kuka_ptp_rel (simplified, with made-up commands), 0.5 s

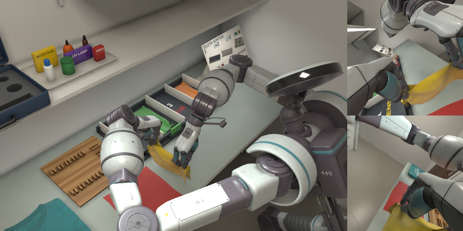R joints 124 12 -81 122 80 -59 21, 425 276 161, 0 6 -100, -3 100 6, 0, tips 21 49 153, 30 66 155, 6 62 153. L joints 119 74 -77 112 127 -69 -55, 606 276 164, 0 -14 -99, -3 99 -14, 0, tips 16 -46 154, 26 -61 154, 5 -59 153. Torso joints 309. Base. Camera -143 965 1131, 53 -57 -63, -72 -69 2

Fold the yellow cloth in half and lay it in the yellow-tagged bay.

R: PTP_REL {A1 -1.03, A2 -4.34, A3 0.40, A4 -7.31, A5 -0.05, A6 1.59, A7 -3.56}
R: GRIP(0.1)
L: PTP_REL {A1 -2.47, A2 0.40, A3 2.42, A4 -7.83, A5 4.26, A6 -4.00, A7 -7.46}
SET_torso({t1 1.3})
